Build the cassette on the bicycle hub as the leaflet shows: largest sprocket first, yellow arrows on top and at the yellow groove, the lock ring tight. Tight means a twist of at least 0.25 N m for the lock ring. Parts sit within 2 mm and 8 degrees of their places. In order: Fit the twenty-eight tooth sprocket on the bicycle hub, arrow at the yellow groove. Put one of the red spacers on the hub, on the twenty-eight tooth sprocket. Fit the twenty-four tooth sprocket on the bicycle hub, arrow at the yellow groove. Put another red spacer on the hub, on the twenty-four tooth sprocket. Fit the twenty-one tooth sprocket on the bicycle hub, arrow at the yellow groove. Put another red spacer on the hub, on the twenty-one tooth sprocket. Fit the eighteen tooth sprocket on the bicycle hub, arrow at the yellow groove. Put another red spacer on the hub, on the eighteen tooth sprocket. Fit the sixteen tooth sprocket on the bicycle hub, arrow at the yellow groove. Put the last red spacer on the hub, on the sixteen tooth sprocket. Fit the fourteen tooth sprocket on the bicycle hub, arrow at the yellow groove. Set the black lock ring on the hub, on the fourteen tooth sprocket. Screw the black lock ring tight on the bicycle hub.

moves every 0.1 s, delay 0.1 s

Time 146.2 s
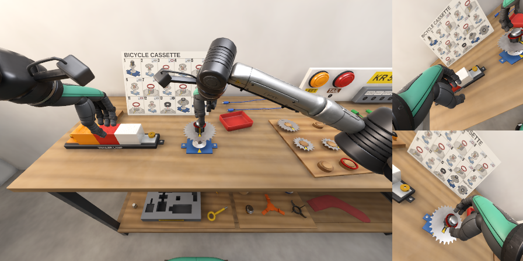C542 R500563336499600501491499600041t515519624i523574626m506575625r490540566l479539559e582541291 L438553314500600501500501400026t515474624i521432625m504433625r488432622l472430609e371530241 E500533

Rt501512498i500493499m500495499r500500498l500501499
R500500500t500501500i500499500m500499500r500500501l501500500
R500502500t500500501r500500501
R500503500t500496501r500500501l500500501
R500504500
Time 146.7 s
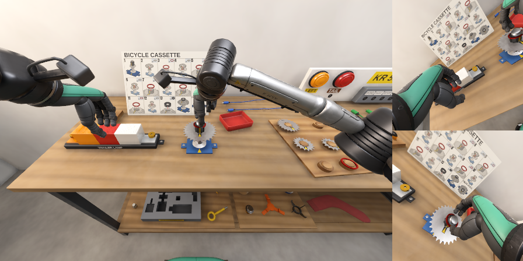C542 R499563337499600501491499600035t515522625i523571625m506572625r490540566l479539559e582541291 L438553314500600501500501400026t515474624i521432625m504433625r488432622l472430609e371530241 E500533

R500503500
R500503500
R500503499
R500504499
R500504500
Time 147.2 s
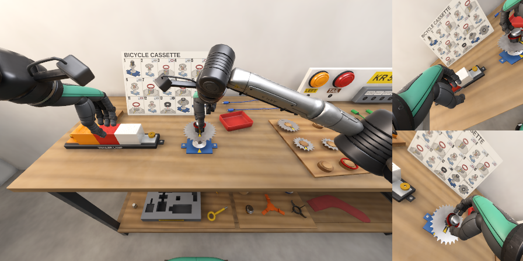C542 R499565336499600501491499600035t515521625i523572625m506572625r490540566l478539560e582542290 L438553314500600501500501400026t515474624i521432625m504433625r488432622l472430609e371530241 E500533

R500503500
R501502500
hold
hold
R500500500
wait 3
